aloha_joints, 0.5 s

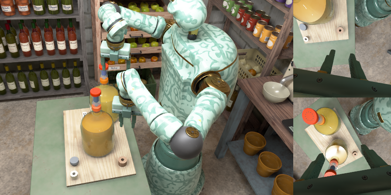R joints 115 10 -78 96 -123 141 -35, 381 -15 418, -4 -12 -99, -94 34 0, 90. L joints 108 53 -89 127 140 -115 3, 376 203 308, -1 0 -100, -94 34 1, 34. Torso joints 332. Base. Camera 557 887 1068, -26 -71 -66, -96 27 8
[1.890, 0.918, -1.559, 2.212, 2.437, -2.004, 0.050, 0.31, 2.004, 0.180, -1.360, 1.674, -2.144, 2.461, -0.605, 0.81, 0.332, 0.000, 0.000, 0.000]

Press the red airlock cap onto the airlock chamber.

done
